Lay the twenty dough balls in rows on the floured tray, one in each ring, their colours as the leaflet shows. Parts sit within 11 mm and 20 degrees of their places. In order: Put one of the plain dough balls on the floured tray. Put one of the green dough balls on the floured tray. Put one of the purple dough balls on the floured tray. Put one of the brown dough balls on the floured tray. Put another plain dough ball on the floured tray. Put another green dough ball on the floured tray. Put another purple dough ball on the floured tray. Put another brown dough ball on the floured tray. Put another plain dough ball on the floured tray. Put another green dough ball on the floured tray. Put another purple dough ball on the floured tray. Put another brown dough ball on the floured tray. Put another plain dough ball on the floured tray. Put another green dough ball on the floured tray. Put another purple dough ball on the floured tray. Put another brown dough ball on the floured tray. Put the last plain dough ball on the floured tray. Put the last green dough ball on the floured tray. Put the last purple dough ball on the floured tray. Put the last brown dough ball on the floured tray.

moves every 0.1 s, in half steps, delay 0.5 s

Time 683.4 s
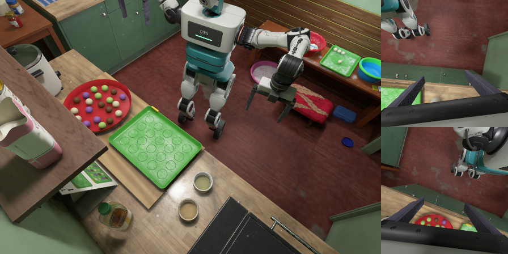C558 R433660508500600500589500455128e434617579 L581681379500600500589500455128e615635442

hold
B500500505
B500500519
L502500500 B500500536
R502500498 B500500551
L504502500 B500500560
R502500498 B500500563
B500500558
B500500548
B500500534
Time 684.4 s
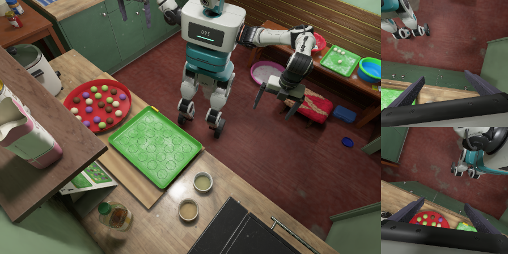C558 R435660500500600500592500462128e432617574 L593681383500600500593500462128e621635447

R498500502 L498498500 B500500516
R496500502 L496498498
hold
L498500500
hold
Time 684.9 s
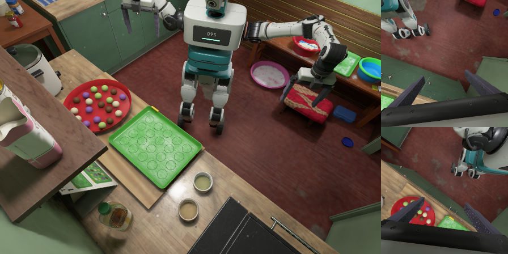C558 R446660479500600500598500482128e427617549 L625682398500600500598500482128e639635467

hold
hold
hold
B502500500
B509500501
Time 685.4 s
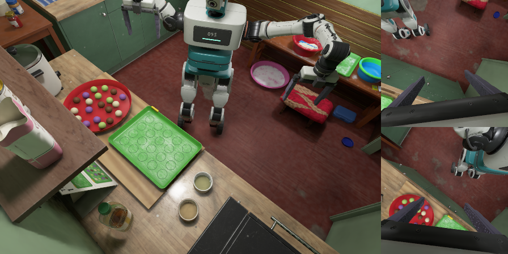C558 R447660478500600500599500484128e427617547 L627681399500600500599500484128e641635470

B521500502
B534500503
B545500504
B554500505
B559500505
B562501506
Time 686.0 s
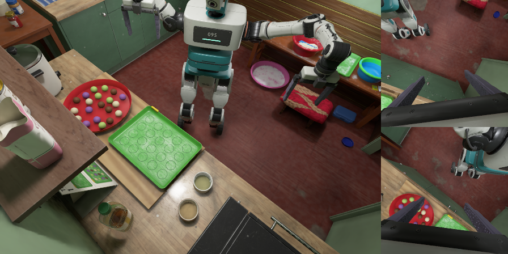C558 R447660476500600499599500484128e427617545 L627681397500600500599500484128e641635468

B563501506
B561500506
B556500505
B549500504
B539500504
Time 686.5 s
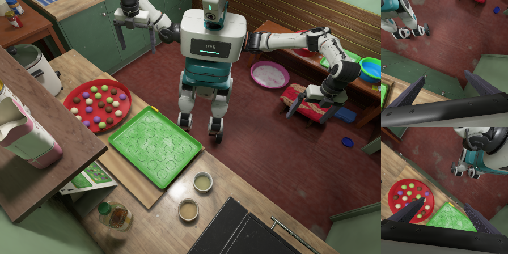C558 R443660447500600500599500485128e422617518 L625681371500600500599500486128e638635445

B528500503
B516500501
hold
hold
hold
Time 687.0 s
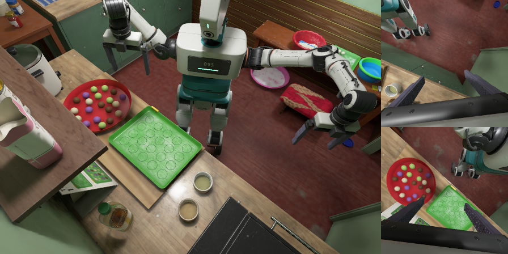C558 R440660414500600500599500487128e418617484 L623682342500600500599500488128e635635415

hold
hold
hold
hold
hold
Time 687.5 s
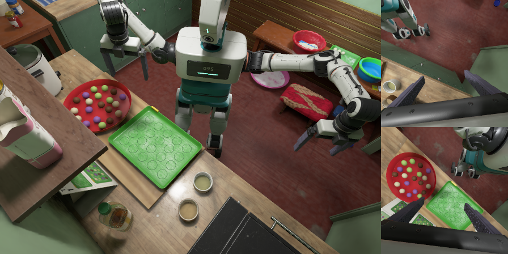C558 R440660409500600500599500488128e417617476 L623681337500600500599500488128e634635408

R498500500500502500500
R490502503500506500500
R481502507498510502500
R469504514496516502500e494508525
R459508519496524502500e492512533
R450510524496530502500e491518537
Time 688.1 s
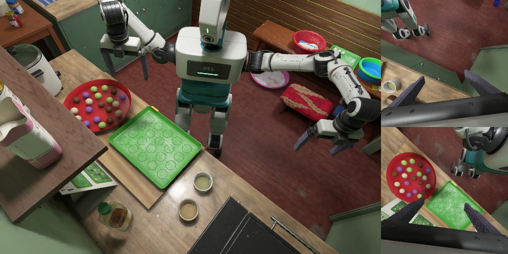C558 R440660408500600500599500488128e417617476 L623681337500600500599500488128e634635408

R442514528498534502500e489524541
R436520535498538502500e485530545
R435528539496542500500e483534547
R435534541496544498500
R437542543498546498500
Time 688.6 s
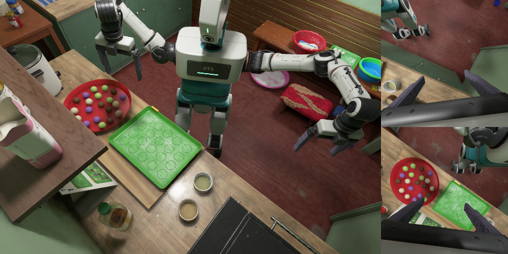C558 R430662412498600497595501469128e415621483 L623682337500600500599500488128e634635408

R443550542500546498500
R449556540502544496500e483554539
R455562537502542496500e478562532
R462568531502540496500e478566526
R472570524504536496500e479564518
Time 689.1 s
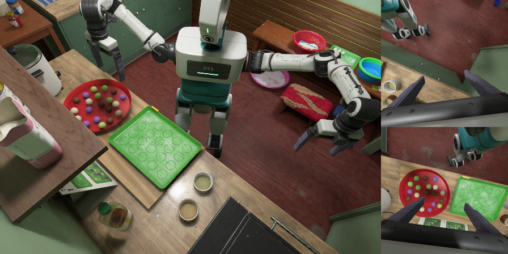C558 R414669422498600494578498438128e411629493 L623681337500600500599500488128e634635408

R481568517504532496500e481560509
R489566509504530496500e480560503
R494564502504526498500e480558496
R500560496506522500500e479554488
R503552492504518500500e483548487
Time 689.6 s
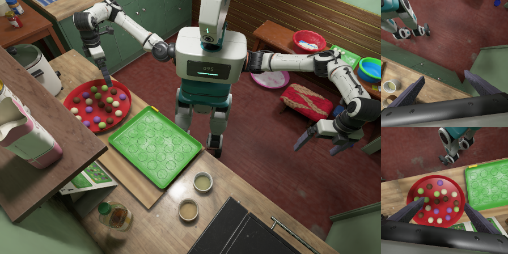C558 R402686431501600495547495412128e405646503 L623681337500600500599500488128e634635408

R505544490502516500500e487540487
R505538490502514502500e487538483
R507532487502510504500e487534483
R507526487502508504500e491522487
R505520490502506502500e493514488
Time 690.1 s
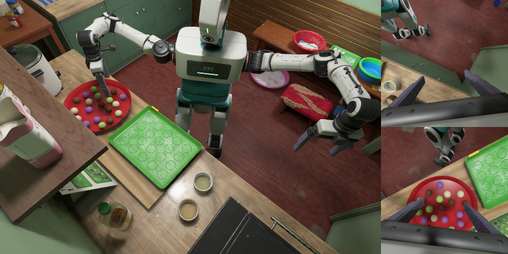C558 R400704432503600498523498403128e400662504 L623681337500600500599500488128e634635408

R503514492500506502500e495514490
R504510494e497508492
Re498510498
R502500498500500500500
hold
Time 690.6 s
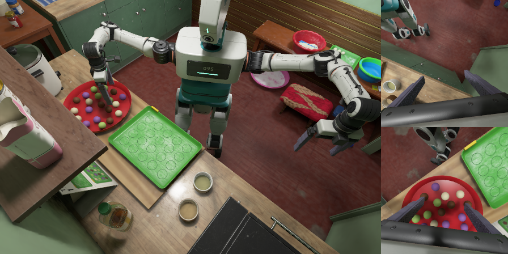C558 R402713429501600500512500401128e396671500 L623682337500600500599500488128e634635408

hold
hold
R500528502500500500460e507488514
R500554502500500500460e512482523
R498556502500500500460e512484521
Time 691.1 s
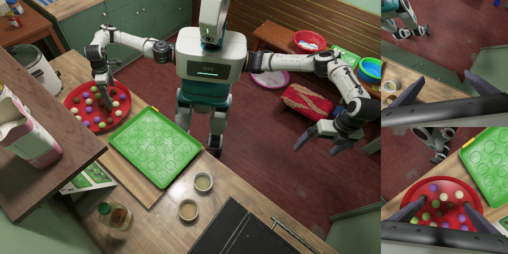C558 R402715428500600500510500400128e395674498 L623681337500600500599500488128e634635408

R498546500e507492516
R500524500e502502506
R500506500498500500460e502500504
R500502500500500500460
R500500500500500500472
hold
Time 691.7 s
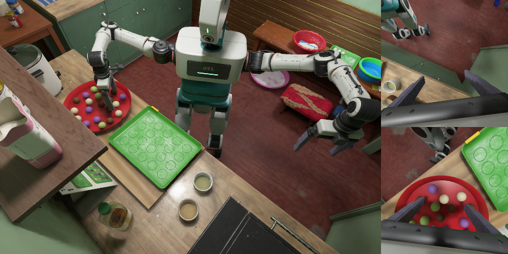C558 R402724429500600501510501400128e397671501 L623682337500600500599500488128e634635408

hold
hold
hold
R500528502
R498552502500502500489
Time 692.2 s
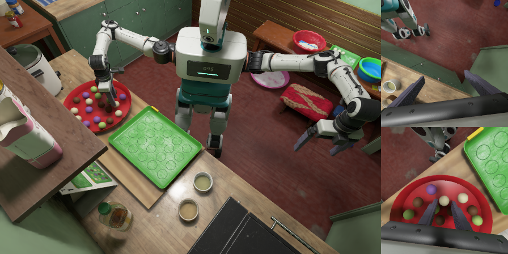C558 R402727428500600500510500400044e398671502 L623682337500600500599500488128e634635408

R500546502
R500524502500500500500
R500510502
hold
hold
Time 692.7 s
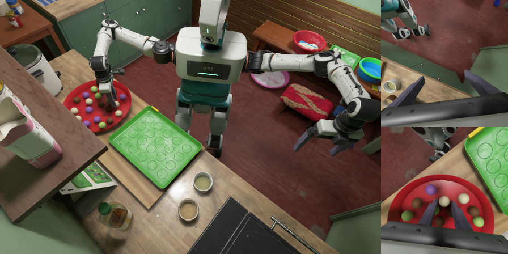C558 R402731429500600500510500400044e398671503 L623681337500600500599500488128e634635408

hold
hold
hold
R500466500
R506434496
R535430483500498500500
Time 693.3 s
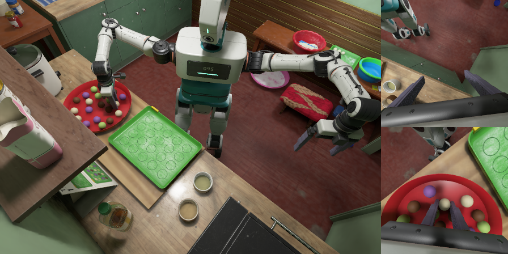C558 R402736429500600500509500400034e398670504 L623681337500600500599500488128e634635408

R568446469500496500500
R585468460500494500500
R593488457502492500500
R595498455502492498500
R595500455500492498500
R595504455
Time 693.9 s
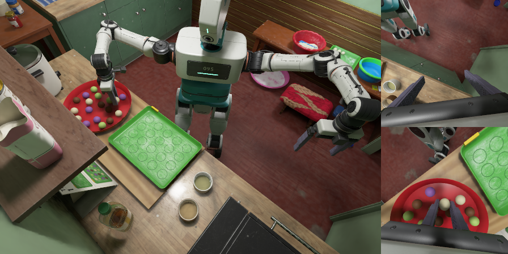C558 R409722425500600499511499401033e396671498 L623681337500600500599500488128e634635408

R593512457500496498500e497516382
R583536462e506514399
R570560467
R543564481
R518554493498500498510
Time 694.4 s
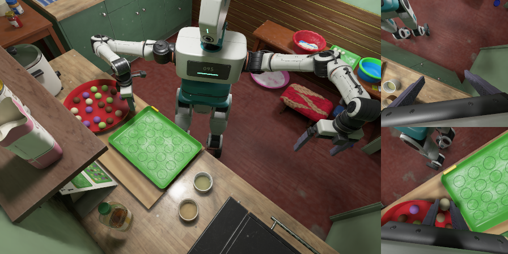C558 R432721415499600500517500401033e390674476 L623681337500600500599500488128e634635408

R502532500
hold
hold
R500500500
hold
